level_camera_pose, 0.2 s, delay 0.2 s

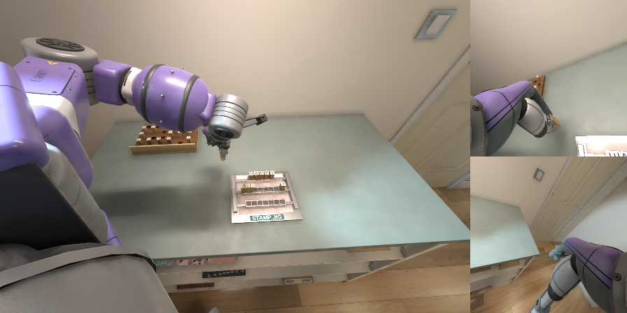R 435 210 -23, 0 100 0, 72 0 69, 96, tips 15 -12 123, 21 106 124, 4 106 125, -13 107 122. L -41 412 405, 3 100 0, 46 -1 -89, 3, tips 15 -34 124, 16 -59 125, 7 -45 63, -11 -44 55. Base. Head 46 47. Camera 526, 0 74 68, 100 0 0
R609552244500600500572500569096t500500500i500500500m500500500r500500500 L490603351503600500546499411003t500500500i500500500m500500500r500500500 B500500500 E500500

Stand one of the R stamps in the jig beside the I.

L511606335504600498511498401000t500492497i501508498
